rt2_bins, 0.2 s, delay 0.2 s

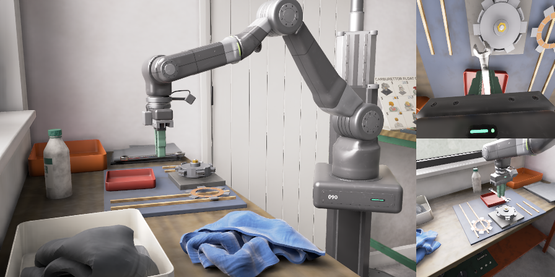R 415 -538 94, 0 0 -100, 81 59 0, 15. Camera 1455 -118 312, -95 -26 -16, -26 97 -1

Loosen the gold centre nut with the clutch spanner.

0 108 106 128 129 128 130 255
